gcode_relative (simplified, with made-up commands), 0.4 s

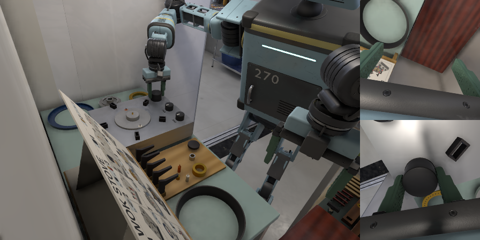R 288 -443 911, 0 0 -100, 93 -38 0, 49. L 520 192 1099, 0 0 -100, 0 100 0, 110. Base. Camera 912 192 1426, -64 -50 -59, -66 75 8

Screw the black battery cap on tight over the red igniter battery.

T1 G91 G1 X0.0 Y0.0 Z0.0 A0.0 B0.0 C-15.7 S39.5
